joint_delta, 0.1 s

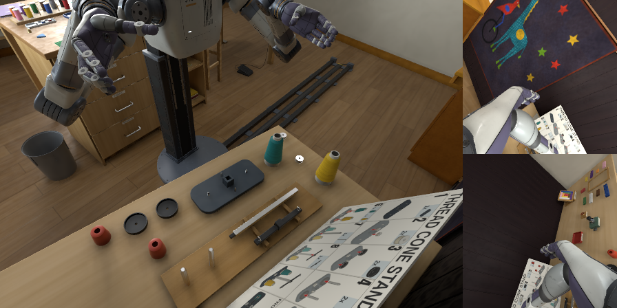R joints 7 58 39 140 33 -88 136, 458 -467 420, 98 18 -2, 17 -95 -25, 96, tips 15 -12 123, 21 106 124, 4 106 125, -13 107 122, -28 104 102. L joints 46 20 -40 134 2 -85 140, 544 23 349, 62 -78 -2, -76 -61 22, 96, tips 15 12 123, 21 -106 124, 4 -106 125, -13 -107 122, -28 -104 102. Torso joints 661. Base. Camera 837 -660 601, -44 53 -73, 76 65 2

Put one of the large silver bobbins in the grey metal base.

Rm500498500 B500500500
